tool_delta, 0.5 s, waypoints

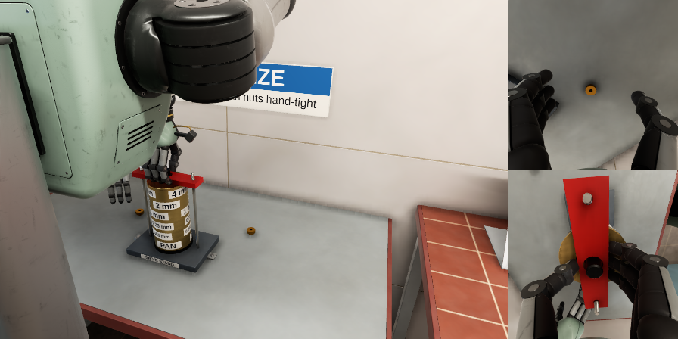R -224 408 818, 0 100 -2, -33 -2 -94, 36, tips 0 -28 144, 23 27 146, 0 27 146, -23 26 146. L -418 546 982, -2 100 0, -26 0 97, 109, tips 0 64 145, 23 -62 147, 0 -63 146, -23 -63 147. Base. Camera 650, 1 43 90, 100 -1 0

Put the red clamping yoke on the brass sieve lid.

R500500501500500500516t500490501i500509500m500509500r500509500 L500500500500500500499t500500500i500500500m500500500r500500500 B500500500
